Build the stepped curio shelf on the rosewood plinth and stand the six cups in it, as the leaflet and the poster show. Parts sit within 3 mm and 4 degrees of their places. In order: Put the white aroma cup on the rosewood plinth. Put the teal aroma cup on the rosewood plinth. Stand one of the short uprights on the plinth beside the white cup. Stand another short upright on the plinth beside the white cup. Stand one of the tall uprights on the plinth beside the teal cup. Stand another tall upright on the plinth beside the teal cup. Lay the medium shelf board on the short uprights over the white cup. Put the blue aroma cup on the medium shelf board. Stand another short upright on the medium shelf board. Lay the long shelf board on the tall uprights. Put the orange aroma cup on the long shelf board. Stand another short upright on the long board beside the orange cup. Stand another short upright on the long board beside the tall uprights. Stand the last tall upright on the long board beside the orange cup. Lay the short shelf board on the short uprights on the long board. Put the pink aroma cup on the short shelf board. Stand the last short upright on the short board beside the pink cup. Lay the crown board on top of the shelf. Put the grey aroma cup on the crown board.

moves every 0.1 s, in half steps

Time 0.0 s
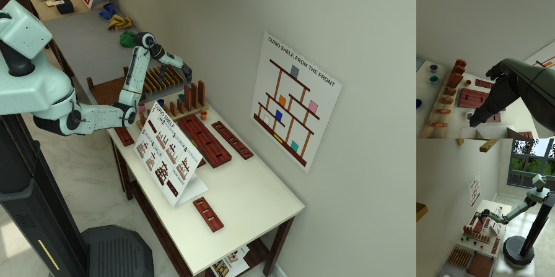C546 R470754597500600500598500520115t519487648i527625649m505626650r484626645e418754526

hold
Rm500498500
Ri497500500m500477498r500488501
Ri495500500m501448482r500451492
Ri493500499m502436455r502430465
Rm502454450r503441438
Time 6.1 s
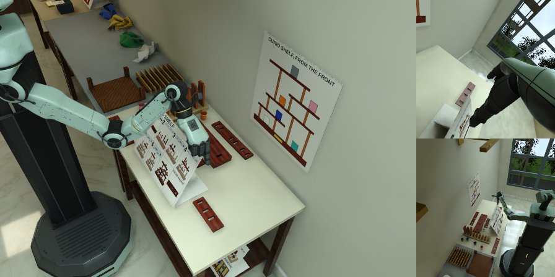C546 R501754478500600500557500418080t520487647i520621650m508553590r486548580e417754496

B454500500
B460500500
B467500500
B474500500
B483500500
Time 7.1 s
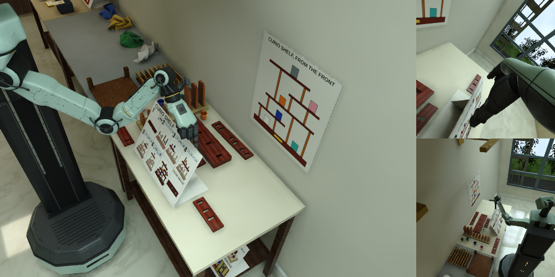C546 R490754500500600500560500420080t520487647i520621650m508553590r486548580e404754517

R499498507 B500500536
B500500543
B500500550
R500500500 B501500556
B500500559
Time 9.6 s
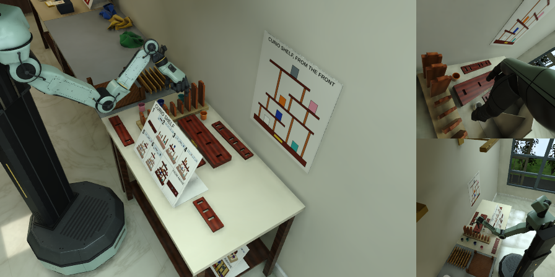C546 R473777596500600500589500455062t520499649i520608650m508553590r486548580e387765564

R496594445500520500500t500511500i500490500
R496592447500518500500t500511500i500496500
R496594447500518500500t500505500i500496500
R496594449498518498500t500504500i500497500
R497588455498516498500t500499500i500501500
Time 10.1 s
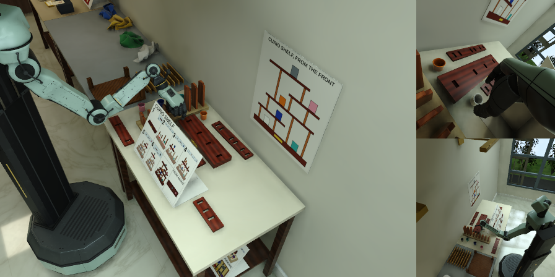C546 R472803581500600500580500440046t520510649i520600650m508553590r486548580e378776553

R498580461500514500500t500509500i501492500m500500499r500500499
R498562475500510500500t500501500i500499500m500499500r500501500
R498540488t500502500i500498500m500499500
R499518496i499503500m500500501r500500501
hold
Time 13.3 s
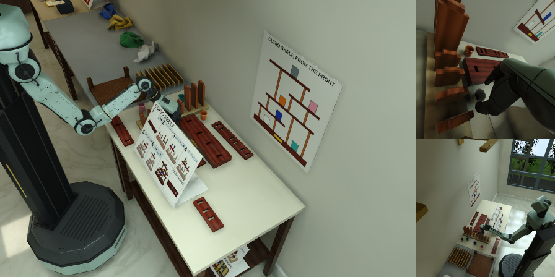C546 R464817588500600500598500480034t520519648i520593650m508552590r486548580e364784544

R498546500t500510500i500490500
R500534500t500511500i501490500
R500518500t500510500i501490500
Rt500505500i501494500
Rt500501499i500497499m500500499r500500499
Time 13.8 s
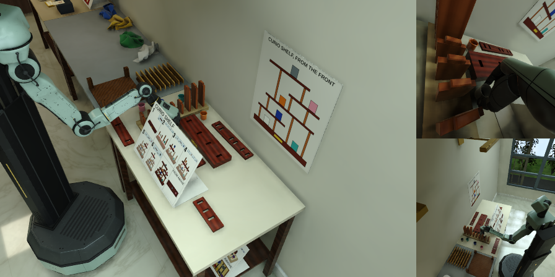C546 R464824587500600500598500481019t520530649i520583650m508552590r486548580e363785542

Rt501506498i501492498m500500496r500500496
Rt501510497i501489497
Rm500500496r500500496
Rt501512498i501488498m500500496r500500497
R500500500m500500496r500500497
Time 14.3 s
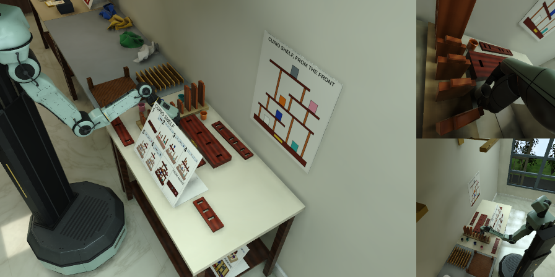C546 R464825587500600500598500481018t520530648i520581650m508553584r486549575e363785542

Rm500500496r500501497
Rm500500496r500501497
R500498500
R500480500m500500497r500501497
R504458501500502500500
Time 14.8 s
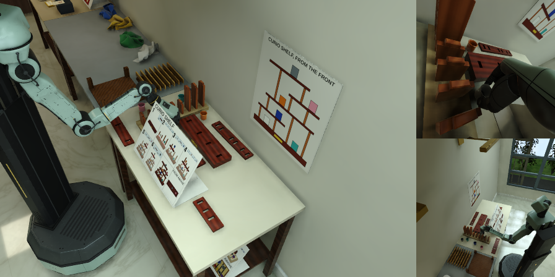C546 R464821587500600500598500481018t520530648i520581650m508553578r486550570e363785543

R514444498500508500500i502488497m500501497r500501497
R527440496500514500500
R543450495500520500500
R557464495500528502500
R564478494500532502500
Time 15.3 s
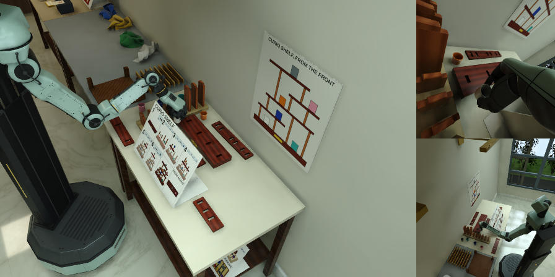C546 R475809586500600501593501462018t520530649i520581650m508554576r486551568e374779549

R566488492498532500500
R566496492498532498500
R566502494500532498500
R557508495500528500500
R547514495500524500500
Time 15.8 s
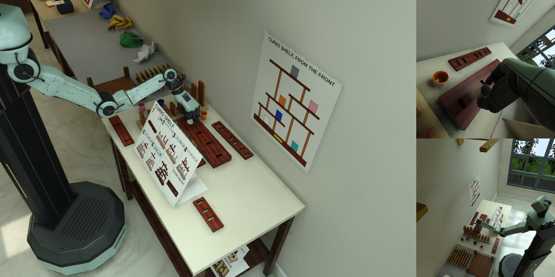C546 R492809584499600500578501437018t520530649i520581650m508554576r486551568e391766557

R531520495500516498500
R517520497500508498500
R506512499
hold
hold
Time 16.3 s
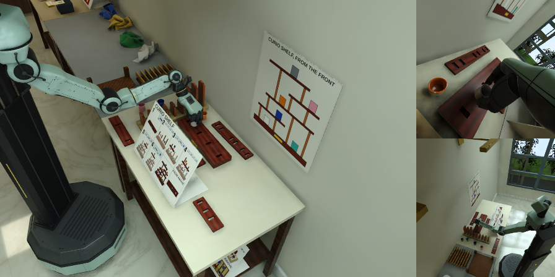C546 R496813584500600500574500433018t520530649i520581650m508554576r486551568e396761558

R498502500
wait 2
R500498500
hold
R500500500
R500508500
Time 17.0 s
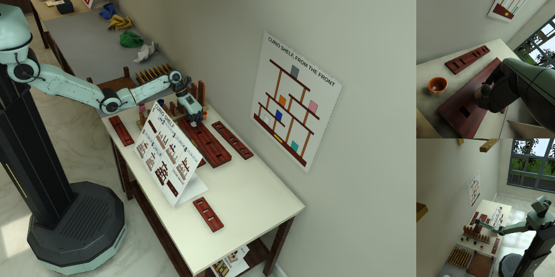C546 R495813584500600500574500433018t520530649i520581650m508554576r486551568e395762558

R500514500
R500516500
R500512500
R500506500
hold
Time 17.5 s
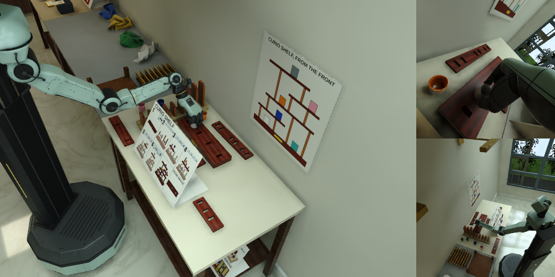C546 R495816584500600500574500433018t520529649i520581650m508554576r486551568e395762558

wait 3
Rt501506499i501494499
Rt500499500i500499500
Ri500501500
hold
Rt500499500i500501500
Ri500501500
Rt500495500i499505500m500500501r500500501
Rt500492500i499509500m500499506r500498506
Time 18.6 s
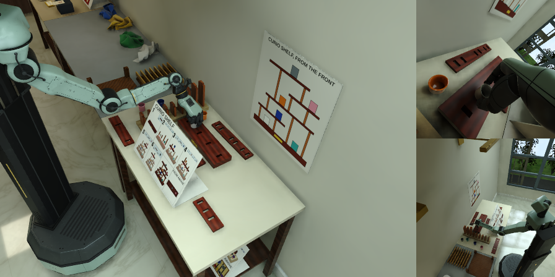C546 R495816584500600500574500433023t520526649i520584650m508554576r486551568e395762558

Rt500490500i499511500m500498509r500499506
Rt500490500i500511500m500498509r500499507
Rm500500507r500499506
Rm500501505r500499505
hold
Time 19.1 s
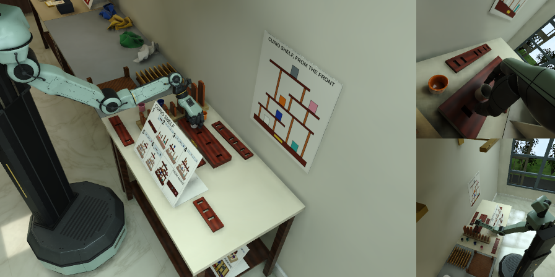C546 R495816584500600500574500433042t519514649i519598650m508552588r486548578e395762558

Rr500500502
R500488500
R500464500
R500444502
R497432506500496500500
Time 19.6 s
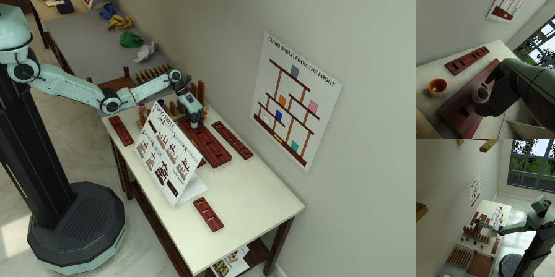C546 R495809584500600500574500433043t520513649i519598650m508552589r486548580e396761559

R493426521500490500500
R485424542500480500500
R479432559500472500500
R477446571500466502500
R476458575500464502500
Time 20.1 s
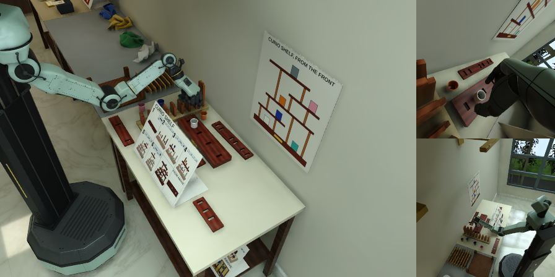C546 R491790597500600500587500450043t520513649i519598650m508552589r486548580e394760563

R476466577500462500500
R474472575500462500500
R474472575500464500500
R474472577500464500500
R474472577502464500500
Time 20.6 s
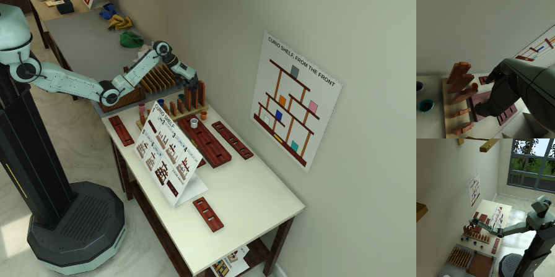C546 R484782618500600499599500484043t520513649i519598650m508552589r486548580e392758570

R474474577502462500500
R476476575502462500500
R477490573500464500500
R477510569500466500500
R478538561502472500500
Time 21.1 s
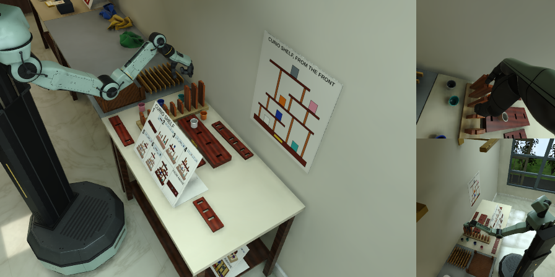C546 R477779639500600499598500519043t520513649i519598650m508552589r486548580e390755576

R485566546502478500500
R489590531502484500500
R493600519502490500500
R495602507
R498596502
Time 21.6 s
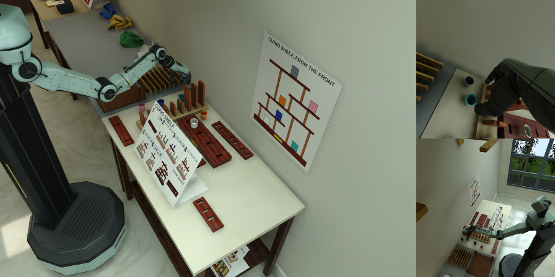C546 R474802648499600499595501532043t520513649i519598650m508552589r486548580e387759575

R500580498502500498500
R501558496
R501534496
hold
R500502498
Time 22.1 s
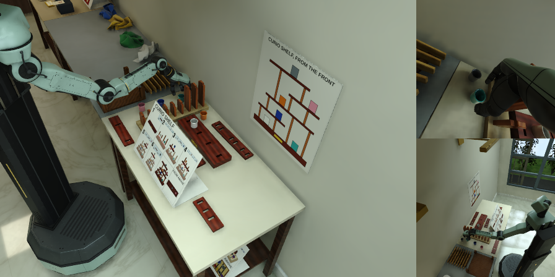C546 R474815647500600500595500533043t520513649i519598650m508552589r486548580e385761574

hold
hold
hold
R500522498t500504500i500497500
R500544498t500507500i500493500
R500546498t500510500i500490500
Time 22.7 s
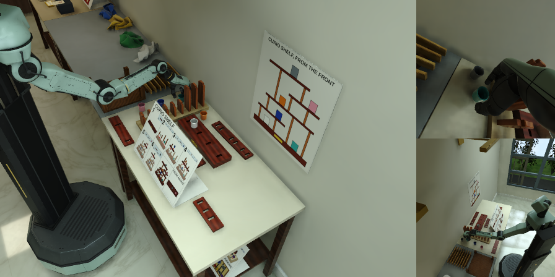C546 R475821647500600500595500533036t520518649i519593650m508552589r486548580e386761573

R500534500t500511500i500489500
R500518500t500510500i501489500
Rt500510500i501489500
Rt500510500i500494500
Rt500500499i500497499
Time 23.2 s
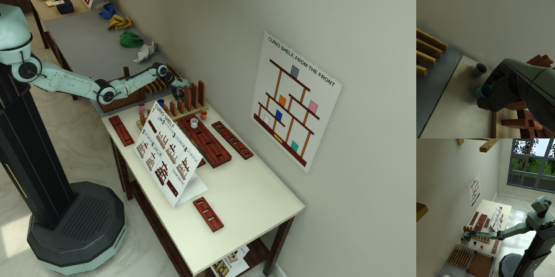C546 R475824647500600500595500532019t519530649i520583651m508552589r486548580e386760574

Rt501504499i501492498m500500498r500500498
Rt501508497i502487496m500500496r500500496
Rt502512497i502487497
Rt501514497i502487497m500500496r500500496
Rm500500496r500500497
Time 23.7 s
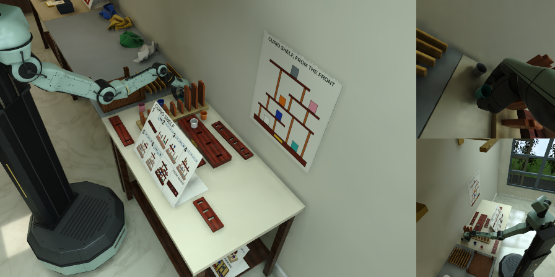C546 R475825647500600500595500532018t519528648i521580650m508553584r486548575e386761573

Rm500500496r500500497
R498498500m500500496r500501497
R498488500e500490500
R500472500m500500496r500501497e500472500
R502458500e502460500
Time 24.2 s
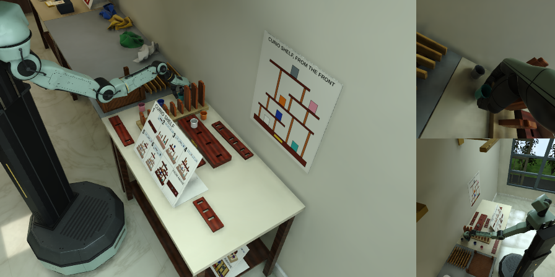C546 R475820647500600500595500532018t519529648i521580650m508553578r486550570e385758573

R500454498m500501497r500501497e500460498
R500456498e500460498
R500466500e500460500
R500484500t502513497r500501499e500474500
hold
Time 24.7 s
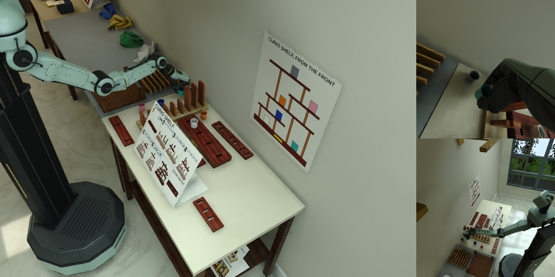C546 R475812647500600500595500533019t519529648i521580650m508554576r486551568e386748573

hold
R500498500
hold
R498496500
R498478500
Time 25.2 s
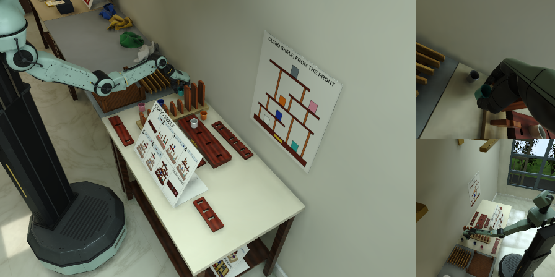C546 R474811647500600500595500532019t519529648i521580650m508554576r486551567e385748573

R500454500
R500426500
R500406498
R503396492500502502500
R509396483500504502500
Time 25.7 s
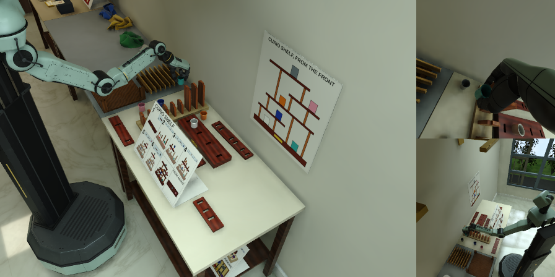C546 R475788646500600500595500531019t519529648i521580650m508554576r486551567e386748573

R515402468500510502500
R521410453500514502500
R530430434500520500500
R539454417498524500500
R543478407498526502500
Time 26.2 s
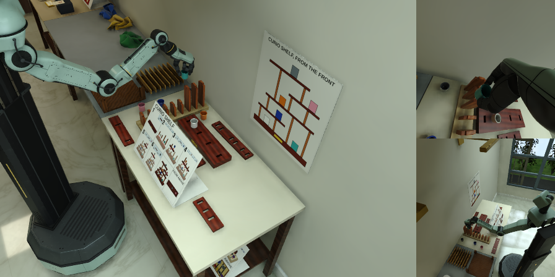C546 R483769629501600501599499515019t519529648i521580650m508554576r486551567e391746571

R545496404500528502500
R546510402500530502500
R543516403498530502500
R543518405498528500500
R543524407498526500500
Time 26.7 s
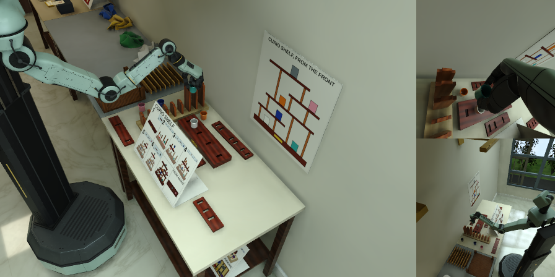C546 R495773602499600501599501487019t519529648i521580650m508554576r486551567e395747561

R543530407498526500500
R542534411500526498500
R540540413500526498500
R537544415498526500500
R537550415498526500500
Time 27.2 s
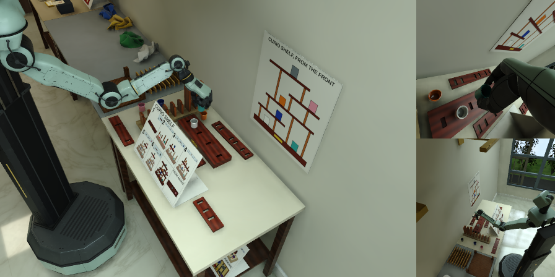C546 R506784578499600500593501463019t519529648i521580650m508554576r486551567e399748552

R537552417498526500500
R537554419500524500500
R537554419500524498500
R537556421498524498500
R534558422498522498500
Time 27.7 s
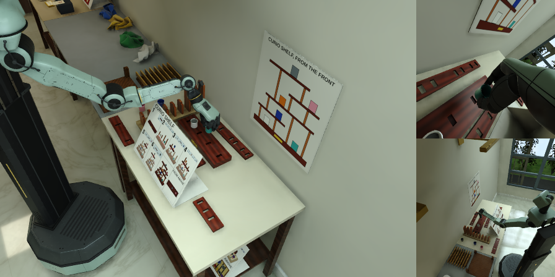C546 R516800555499600500582501442019t519529648i521580650m508554576r486551567e406744545

R531554432500520498500
R527554443500518498500
R520544461498512498500
R510536477498506498500
R505522491
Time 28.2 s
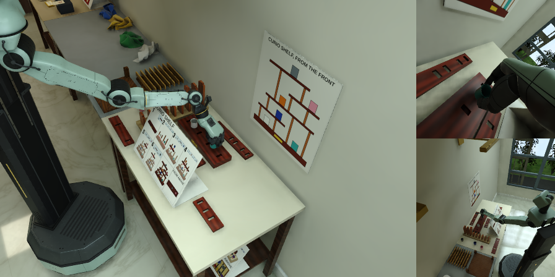C546 R521813543500600500574501433019t519529648i521580650m508554576r486551567e414736541

R500508498500502500500
hold
hold
hold
R502508500
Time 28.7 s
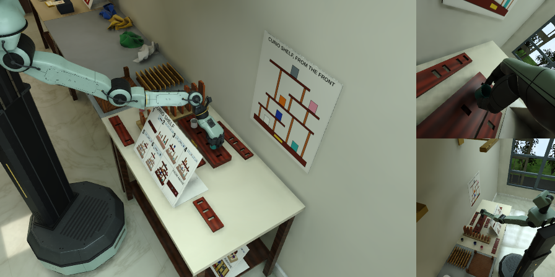C546 R522813543500600500574501432019t519529648i521580650m508554576r486551567e415735541

R502516500
R502516500
R500512500
hold
hold
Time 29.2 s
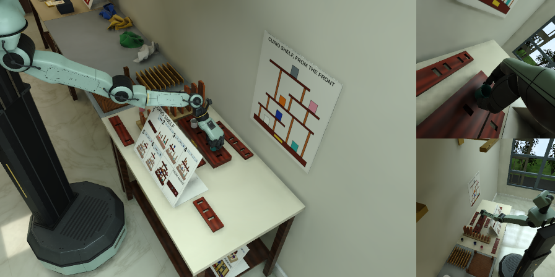C546 R522816543499600500574501433019t519529648i521580650m508554576r486551567e417731542

hold
hold
hold
Rt501506499i500494499
Rt500501500i500499500
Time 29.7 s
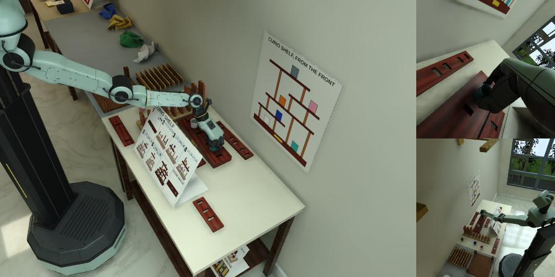C546 R522816543500600500574501433019t520528648i520580650m508554576r486551567e417731542

Rt500499500i500501500
hold
Rt500499500i500501500
Rt500499500
Rt500495500i500505500m500500501r500500501
R500500500t500492500i499510500m500499506r500498506
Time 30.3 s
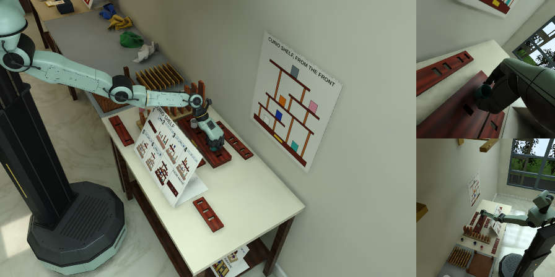C546 R522816543499600500574501433024t519525648i520583650m508554576r486551568e417731542

Rt500490500i499512500m500500507r500499506
Rt500489500i499512500m500500507r500499507
Rt500489500i500511499m499500507r500499506
Rt500490500i500510499m499499506r500499505
Rt500495500i500506500r500499503
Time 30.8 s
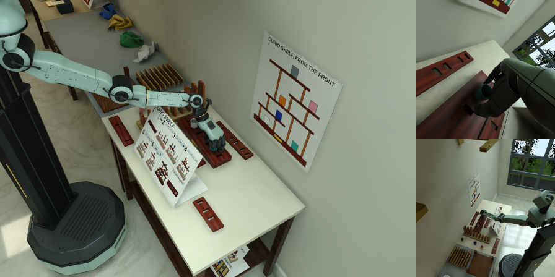C546 R522816543499600500574501433049t519509649i519602650m508553588r486549578e417731542

Rm500500502
Rr500500501
hold
R500488500
R500468500
R498454502
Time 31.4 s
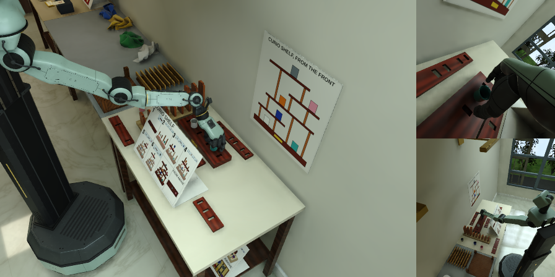C546 R522813543500600500574501433052t519507648i519605650m508553590r486549580e415734542

R493452507
R480458523500502502500
R462468547500506502500
R447474565500508500500
R438482575500510500500
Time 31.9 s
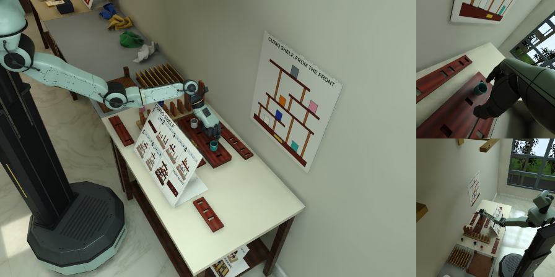C546 R514802552500600501571500430052t519507648i519605650m508553590r486549580e407743545

R435486579500510502500
R435490579500510502500
R435494579500510502500
R435496579500508502500
R435494579500508502500
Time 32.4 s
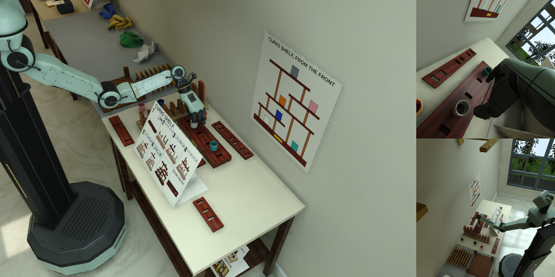C546 R496799574500600501565500424052t519507648i519605650m508553590r486549580e397749555

R435494581500510502500
R435494581500510502500
R435496579500510502500
R435496579500510502500
R435498581500510502500
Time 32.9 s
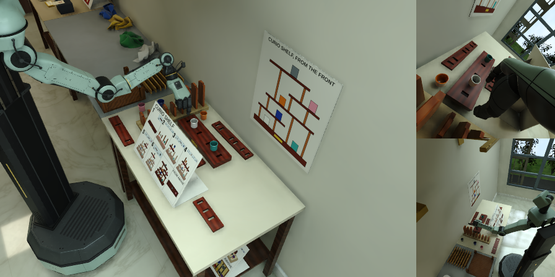C546 R478798596500600500557500418052t519507648i519605650m508553590r486549580e389750566

R437502577500508500500
R445508568500508500500
R458514552500506502500
R473520532500504502500
R488516514
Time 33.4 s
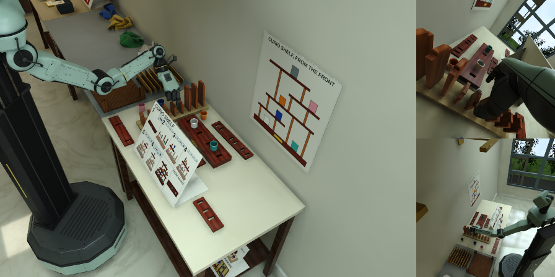C546 R465801612501600500552499414052t519507648i519605650m508553590r486549580e385747575

R497506506
R500500502
hold
hold
R500500498
hold
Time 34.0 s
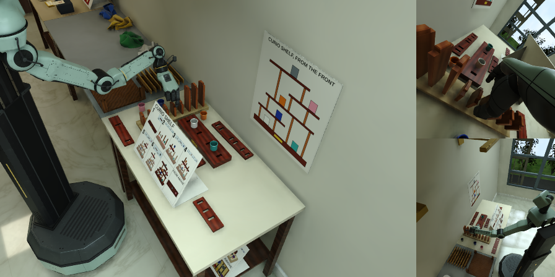C546 R465802613500600500552500414052t519507648i519605650m508553590r486549580e385747575

hold
hold
R500514500t500504500i500497500
R500530500500502500500t500508500i500494500
R500538498t500511500i500491500
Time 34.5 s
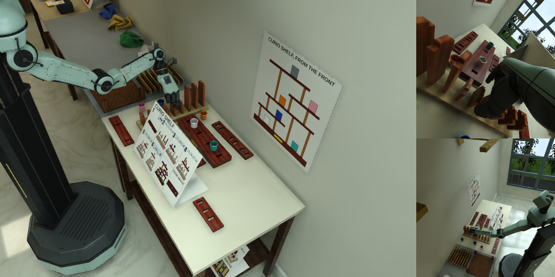C546 R465806613500600500551500414044t519513649i519600650m508553590r486549580e385747576

R502538498t500511500i500490500
R500532500t500511500i500489500
R500522500t500510500i500489500
Rt500498500i500499500
Rt501506499i501492499m500500498r500500499
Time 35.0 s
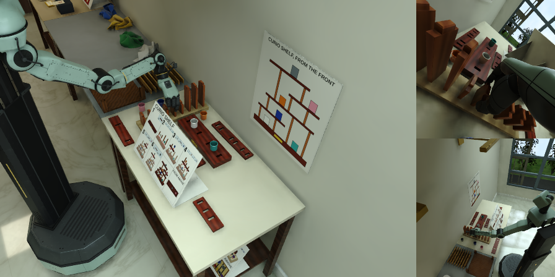C546 R465812613500600500551500414034t519519649i519592650m508553589r486549580e385746576

R500502500t502514497i503485497m500500496r500500496
Rt502521496i503480496
Rm500500496r500500496
Rt501522496i502479496m500500496r500500497
Rm500500496r500500497
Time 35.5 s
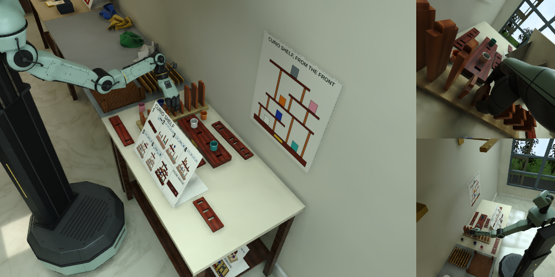C546 R465812613500600500551500414031t519521648i520590650m508553583r486549574e385746576

Rm500500496r500501497
hold
Rm500500496r500501497
hold
R500492500m500501497r500501497e500494500
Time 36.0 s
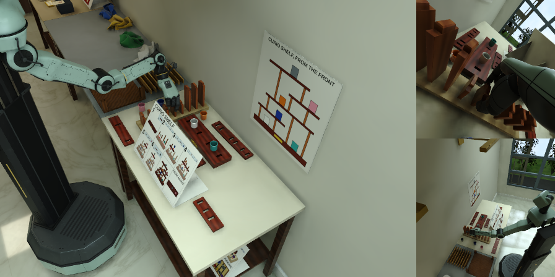C546 R465812613500600500551500414031t519521648i519590650m508553577r486550570e385746576

R500476500e500478500
R500460500e500464500
R498450498e498460498
R498450498e498460498
R500454500e500460500
